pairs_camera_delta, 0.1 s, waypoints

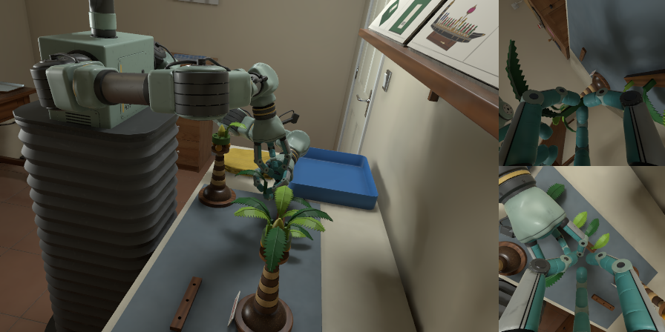R 71 5 963, 20 89 41, 2 41 -91, 16, tips 0 -16 147, 14 8 147, -14 8 146. L 42 78 1002, -48 63 -61, 10 73 68, 8, tips 0 11 131, 11 -5 131, -11 -6 132. Base. Camera 648, 10 -90 -43

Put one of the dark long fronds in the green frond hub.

R: position x=-5 y=+12 z=+7 rotation rx=+2.9 ry=+0.5 rz=-1.5 grip=-1 thumb thumb_x=+0 thumb_y=+1 thumb_z=+0 index index_x=+0 index_y=+0 index_z=+0 middle middle_x=+0 middle_y=+0 middle_z=+0 | L: position x=+0 y=-1 z=+0 grip=-8 thumb thumb_x=+0 thumb_y=+0 thumb_z=+0 index index_x=-4 index_y=+1 index_z=-2 middle middle_x=+3 middle_y=+1 middle_z=-2 | base forward=+0 left=+0 turn_left=+0.0
